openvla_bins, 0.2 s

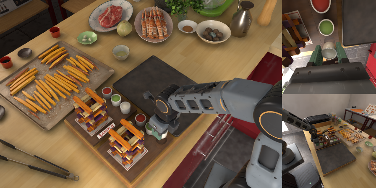R 72 126 942, -7 58 81, 70 -55 46, 40. Camera 930, -1 -63 -78

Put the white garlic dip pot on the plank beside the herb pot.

131 137 139 128 128 128 97
